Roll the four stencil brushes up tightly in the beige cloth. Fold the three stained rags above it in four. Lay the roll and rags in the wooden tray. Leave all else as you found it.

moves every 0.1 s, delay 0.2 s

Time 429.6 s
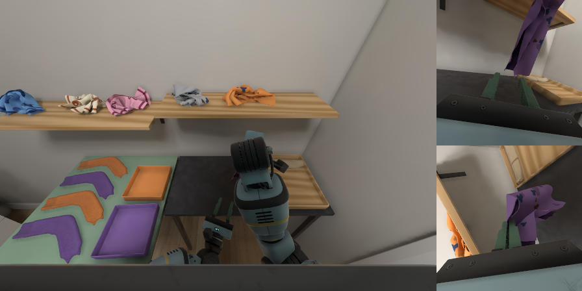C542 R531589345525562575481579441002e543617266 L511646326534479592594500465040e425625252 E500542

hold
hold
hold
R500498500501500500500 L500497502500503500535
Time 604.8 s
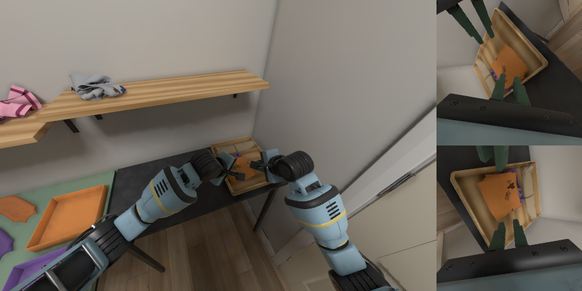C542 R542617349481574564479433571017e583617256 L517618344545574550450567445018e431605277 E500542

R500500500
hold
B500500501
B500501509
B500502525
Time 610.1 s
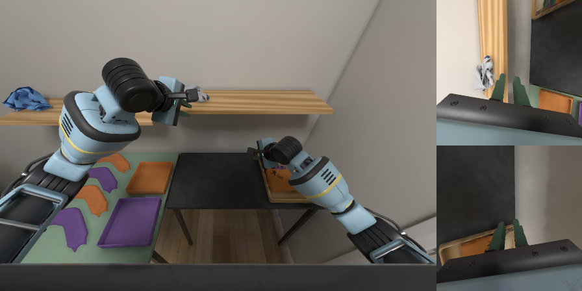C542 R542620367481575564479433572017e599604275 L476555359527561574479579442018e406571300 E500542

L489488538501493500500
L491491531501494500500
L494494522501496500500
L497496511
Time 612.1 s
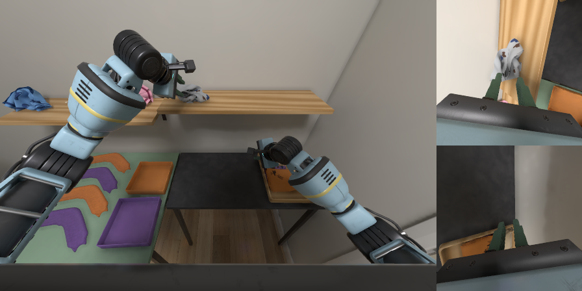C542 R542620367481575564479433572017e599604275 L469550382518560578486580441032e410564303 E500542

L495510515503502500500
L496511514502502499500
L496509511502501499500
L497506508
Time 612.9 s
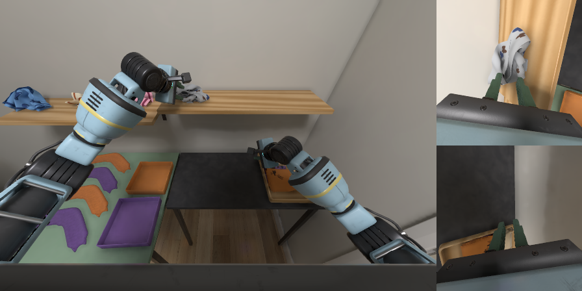C542 R542620367481575564479433572017e600604275 L466558393522556580485583446032e409569302 E500542

hold
L500501502
L501501504499500500500
L501501505
L501502505498500501500
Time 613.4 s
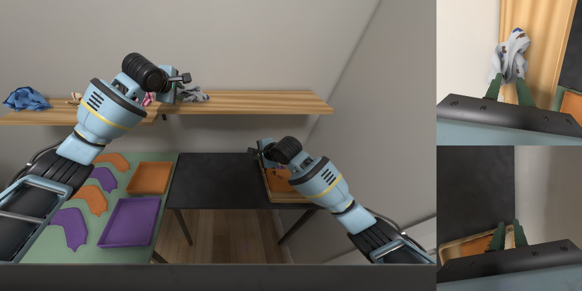C542 R542620367481575564479433572017e600604275 L466558393522556580485583446032e409569302 E500542

L501502505
L501501505499500500500
L501501505499500500500
L501501505498500500500
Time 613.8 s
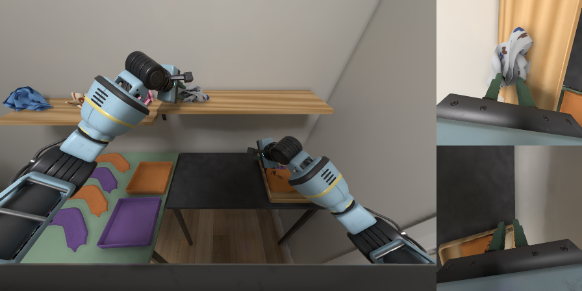C542 R542620367481575564479433572017e599604275 L467559395521558579484581444032e411568303 E500542

L501501505498500501500
L501501505
L501501506499500500500
L501501506498500500500
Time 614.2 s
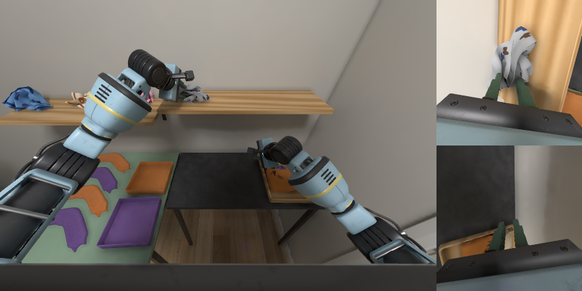C542 R542620367481575564479433572017e599604275 L467559398521560577484580442032e413566304 E500542

L501500505
L501500505499500501500
L501501505
L501500503499500500500
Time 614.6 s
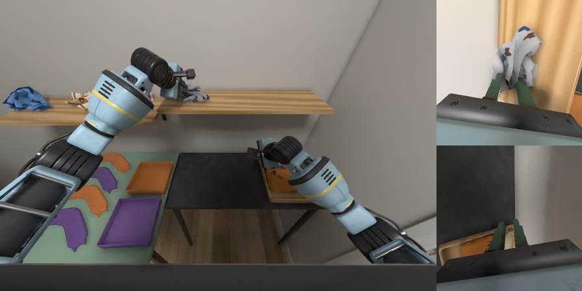C542 R542620367481575564479433572017e599604275 L468560400521562576483579440032e415564305 E500542

hold
hold
hold
L500500500500500500495
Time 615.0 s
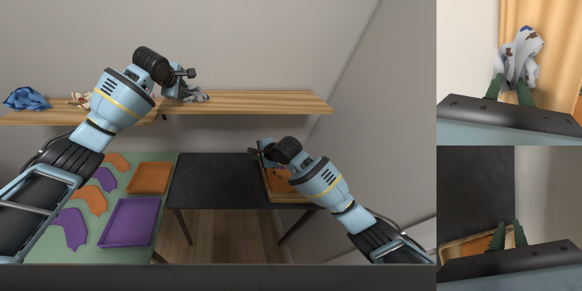C542 R542620367481575564479433572017e599604275 L468560401520563575483578439032e417563306 E500542

L500501501
L500501501500500500495
L500501501
L500501501500500500495
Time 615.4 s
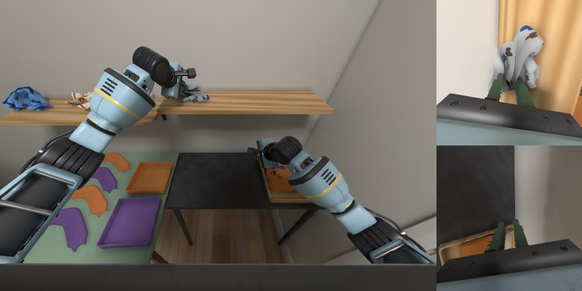C542 R542620367481575564479433572017e599604275 L468560401520563575483578439022e417563306 E500542

hold
L500500500500500500495
L500500500
L500500500500500500497
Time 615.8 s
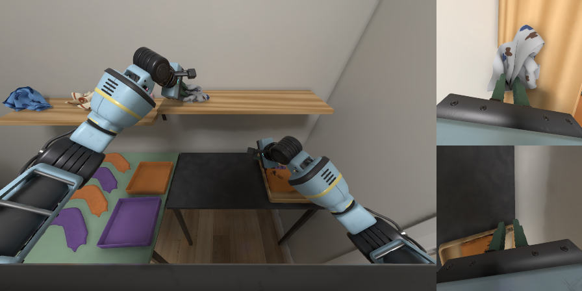C542 R542620367481575564479433572017e599604275 L468560402520563575483578439012e417563306 E500542

hold
L500500500500500500497
hold
hold
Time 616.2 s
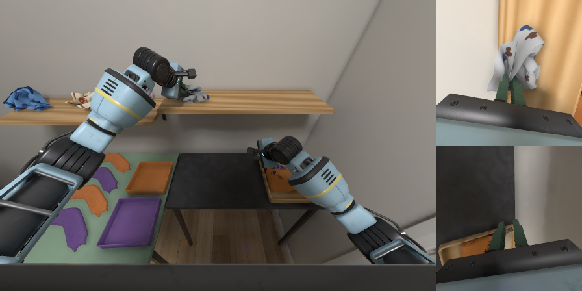C542 R542620367481575564479433572017e599604275 L468560402520563575483578439003e417563306 E500542

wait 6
L501493499501500500500
L503486498501501500500
L504477496502502499500
L505472494502502499500
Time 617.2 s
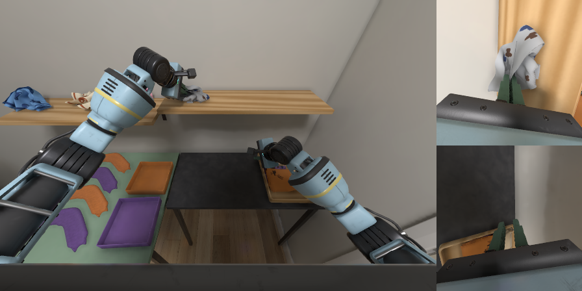C542 R542620367481575564479433572017e600604275 L468559401520562575483578440003e417563306 E500542

L505469493502501499500
L507469492503502499500
L508471489503503499500
L509474486504503499500
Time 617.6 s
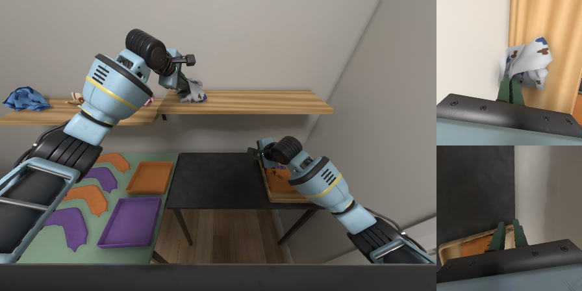C542 R542620367481574564479433571017e600604275 L470548399523560577483580443003e417558307 E500542

L510474483505503498500
L510476481505504498500
L510476481505504498500
L511477481505504498500
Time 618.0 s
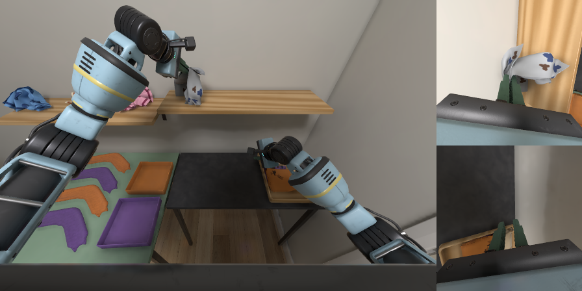C542 R542620367480575564479433572017e599604275 L474536393528554579482584449003e417555307 E500542

L511477480505504498500
L511477480505503498500
L511481478504504499500
L513485476503505499500
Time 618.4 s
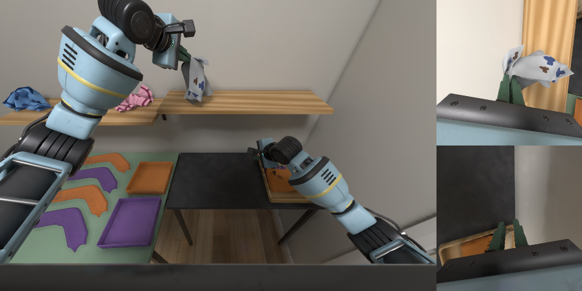C542 R542620367480575564479433572017e599604275 L479525384534547581482588456003e415554307 E500542

L513490474503505498500
L514493472503505498500
L514495471502505499500
L514495471502505499500
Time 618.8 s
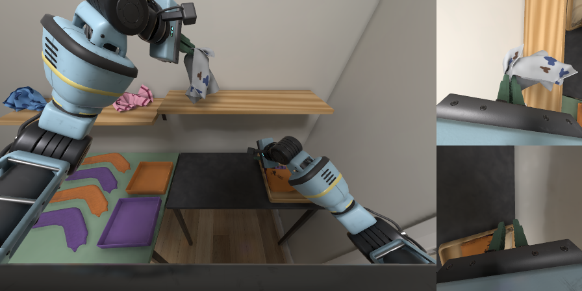C542 R542620367480574564479433572017e599604275 L484519374540542581481591462003e415553307 E500542

L514496471502505499500e503506501
L514496471502505499500
L514496471502505498500
L514495472503505498500
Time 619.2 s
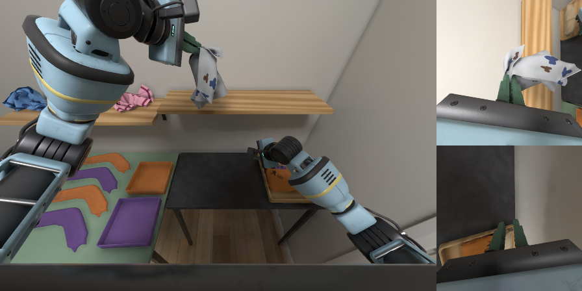C542 R542620367480575564479433572017e600604275 L489516361547538580480592467003e415555307 E500542

L511497477502504499500
L508497484501503500500
L504498492
L501500498500501500500
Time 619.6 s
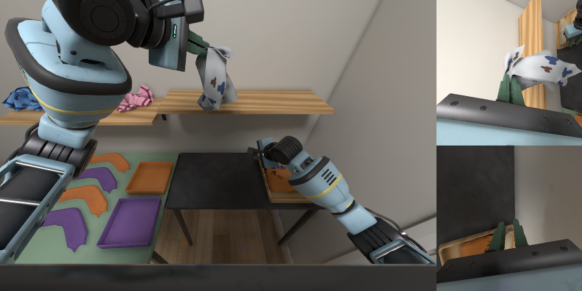C542 R542620367481574564479433571017e600604275 L495515349553534578480594472003e417555307 E500542

hold
hold
L500500500
hold
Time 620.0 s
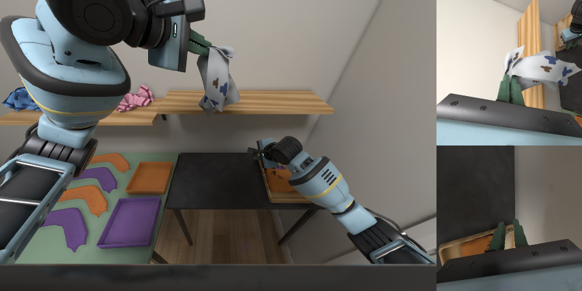C542 R542620367481575564479433572017e600604275 L496514347554534577480594472003e417555307 E500542

hold
hold
hold
hold
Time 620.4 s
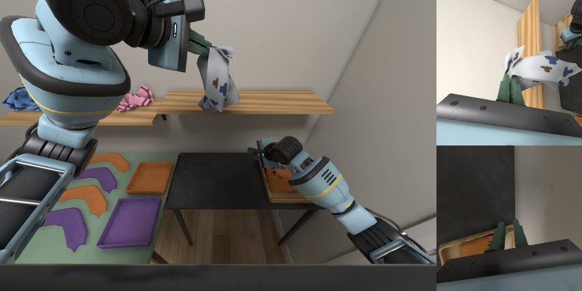C542 R542620367481575564479433572017e600604275 L496514347554534577480594472003e417555307 E500542

hold
hold
hold
hold
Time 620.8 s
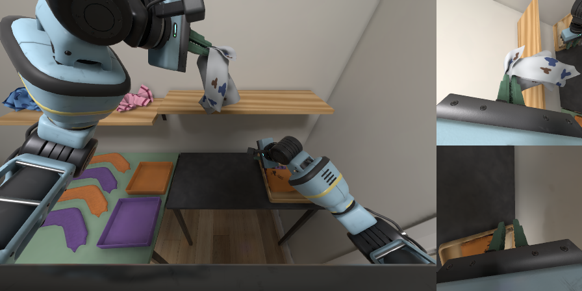C542 R542620367481575564479433572017e600604275 L496514347554534577480594472003e417555307 E500542

hold
hold
hold
hold
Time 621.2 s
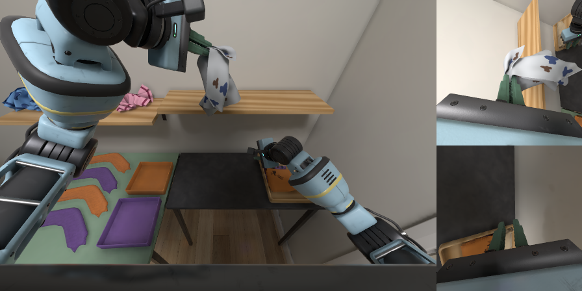C542 R542620367481575564479433572017e600604275 L496514347554534577480594472003e417555307 E500542

hold
hold
hold
hold
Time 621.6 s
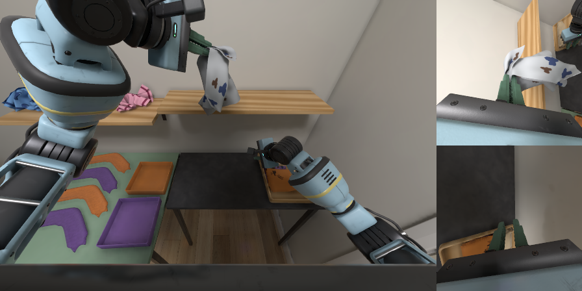C542 R542620367481575564479433572017e600604275 L496514347554534577480594472003e417555307 E500542

hold
hold
hold
hold
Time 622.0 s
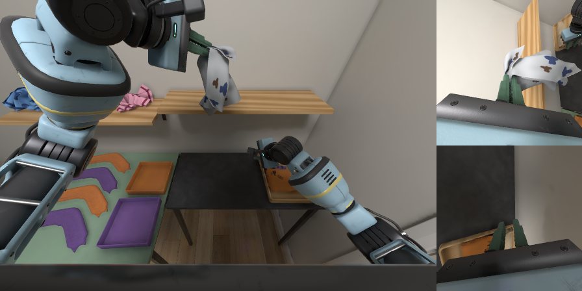C542 R542620367481575564479433572017e600604275 L496514347554534577480594472003e417555307 E500542

hold
hold
hold
hold
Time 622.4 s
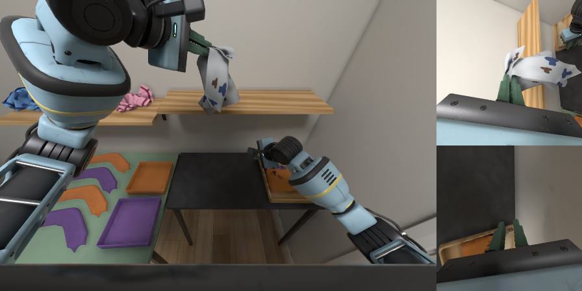C542 R542620367481575564479433572017e600604275 L496514347554534577480594472003e417555307 E500542

hold
hold
hold
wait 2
R496494496504500501522
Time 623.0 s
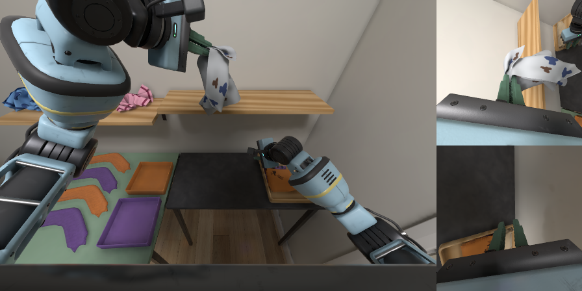C542 R542620367481575564479433572017e600604275 L496514347554534577480594472003e417555307 E500542

R492487492507499502500
R488480487511499503500
R486476484515499504500
R484474482516498505500
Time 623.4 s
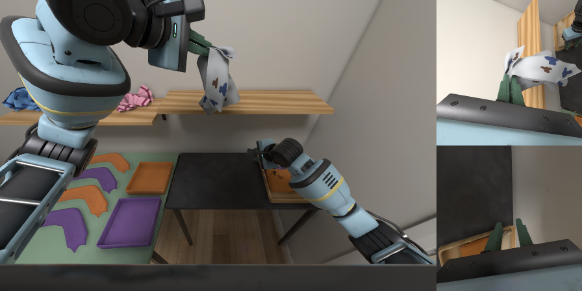C542 R541617365479571568480429568036e600605273 L496514347554534577480594472003e417555307 E500542

R483472482516498505500
R483472482516498505500
R483473481516498505500
R483472481516499505500
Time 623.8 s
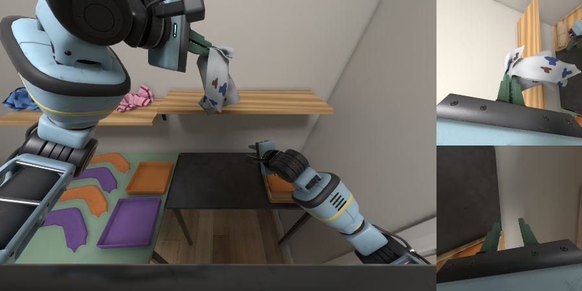C542 R534606357473552581484414549039e602609266 L496514347554534577480594472003e417555307 E500542

R484472481516499505500
R484473482516499505500
R484472481517500506500
R484472480517500506500
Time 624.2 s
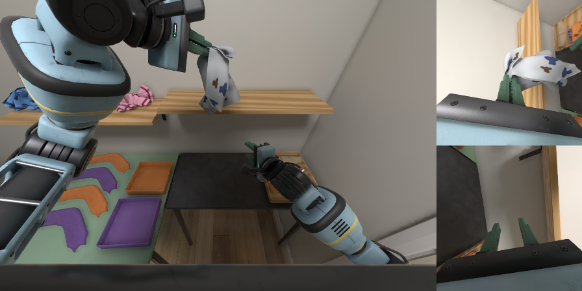C542 R527593349468529590490404527039e600614259 L496514347554534577480594472003e417555307 E500542

R484472480516500506500
R484472480516500505500
R485472480516500505500
R485471480516500506500
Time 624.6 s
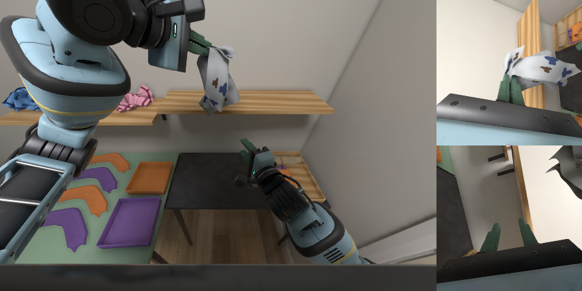C542 R520581341467503594499400503039e593621252 L496514347554534577480594472003e417555307 E500542

R485470480516500506500
R486468480516500506500
R486465480517499506500
R487464480517499506500
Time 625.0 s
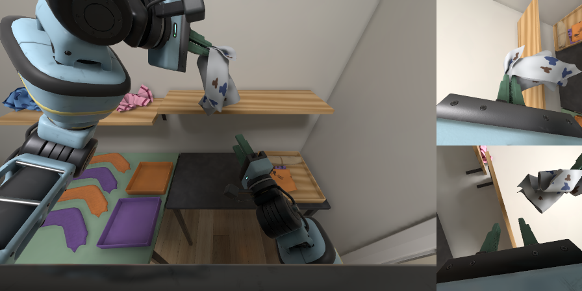C542 R513566331468474591508403476039e579627244 L496514347554534577480594472003e417555307 E500542

R488466481515500505500
R490471484513500504500
R493479489510500503500
R497490495505500502500
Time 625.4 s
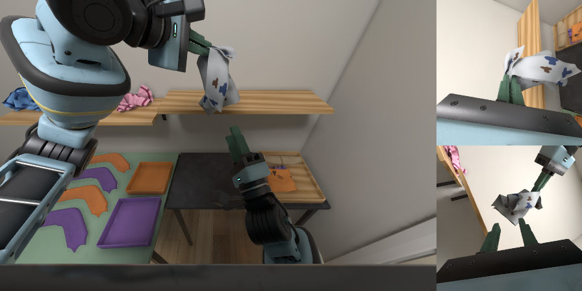C542 R508553323471454584515411456039e570629241 L496514347554534577480594472003e417555307 E500542

R499497498
hold
hold
R500499501498498502495
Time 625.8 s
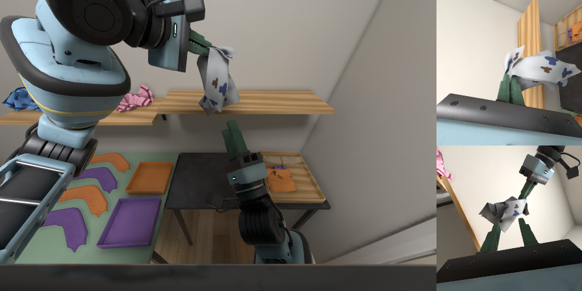C542 R506547320472445579518416448039e565629239 L496514347554534577480594472003e417555307 E500542

R499499501495497505500
R498498500493495508495
R498498500492494510500
R498497501491493511500
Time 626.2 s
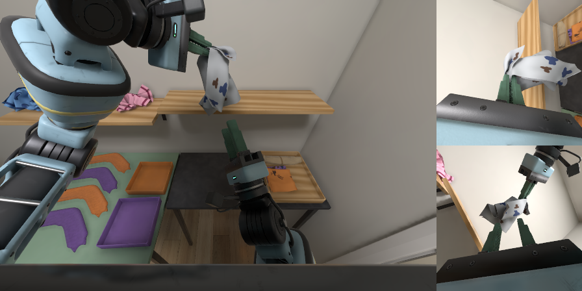C542 R506547320472447580522415452034e564629240 L496514347554534577480594472003e417555307 E500542

R498497501490493511500
R498497500490493510500
R498497500490493510500
R498497500490493511500
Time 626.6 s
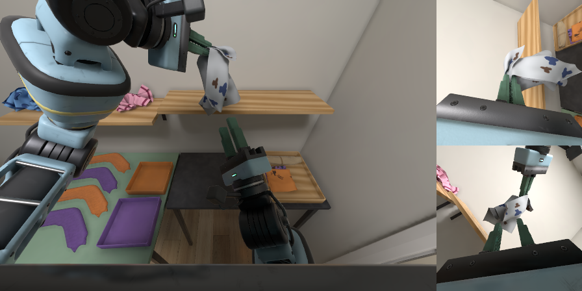C542 R505546321472455584542415468032e560629242 L496514347554534577480594472003e417555307 E500542

R498498500491493511500
R498498500491493511500
R498497501490493510500
R497496502490493511500e492496510
